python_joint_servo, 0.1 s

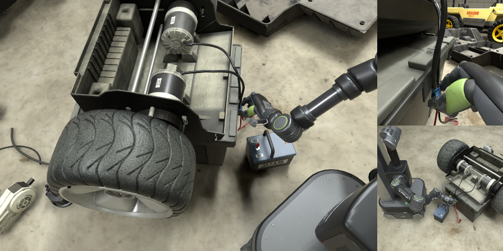R joints 104 50 43 123 12 69 -13, 523 -115 236, 55 35 -76, 65 -75 13, 9, tips 19 32 114, 21 63 112, 7 51 61, -12 48 55, -26 45 51. Torso joints 136. Camera 172 295 1119, 42 -23 -88, -63 -77 -10
arm.servo_j([1.818, 0.870, 0.758, 2.138, 0.211, 1.196, -0.227])
arm.gripper.move(0.009)
arm.move_thumb(0.019, 0.032, 0.114)
arm.move_index(0.021, 0.063, 0.112)
arm.move_middle(0.007, 0.051, 0.061)
arm.move_ring(-0.012, 0.048, 0.055)
arm.move_little(-0.026, 0.045, 0.051)
torso.move(0.136)

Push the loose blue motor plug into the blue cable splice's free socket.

arm.servo_j([1.814, 0.867, 0.757, 2.134, 0.207, 1.195, -0.224])
arm.gripper.move(0.000)
arm.move_thumb(0.022, 0.055, 0.105)
arm.move_index(0.022, 0.048, 0.108)
arm.move_ring(-0.012, 0.047, 0.055)
